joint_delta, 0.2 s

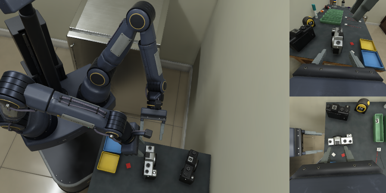R joints -51 38 -11 86 -5 45 172, 459 145 1022, 27 34 -90, 78 -63 0, 40. L joints 39 12 5 133 82 41 29, 414 237 932, 67 -55 -50, -64 -77 0, 75. Torso joints 471. Camera 718 -111 2012, -38 35 -86, 57 82 8

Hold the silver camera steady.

R479544466480530486494500 L501500500500499501500500
